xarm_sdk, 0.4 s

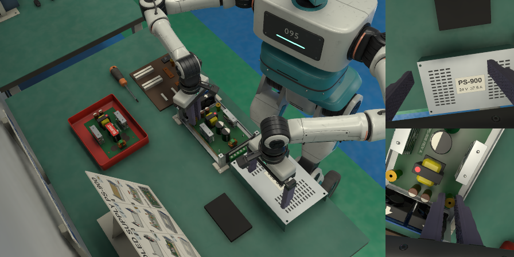R 408 -184 50, 0 0 -100, 100 5 0, 17. L 519 191 168, 0 0 -100, -25 -97 0, 128. Base. Camera 1035 475 1267, -40 -43 -81, -65 75 -8
right.set_servo_cartesian([408.3, -183.6, 50.4, 180.0, 0.0, 92.9])
right.set_gripper_position(110)
left.set_servo_cartesian([519.0, 191.3, 168.3, -180.0, 0.2, -14.4])
left.set_gripper_position(847)
base.move(0.0, 0.0, 0.0)

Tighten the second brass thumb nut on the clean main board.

right.set_servo_cartesian([408.3, -183.6, 51.5, 179.9, 0.0, 124.7])
right.set_gripper_position(210)
left.set_servo_cartesian([518.7, 191.3, 167.6, -180.0, 0.2, -14.4])
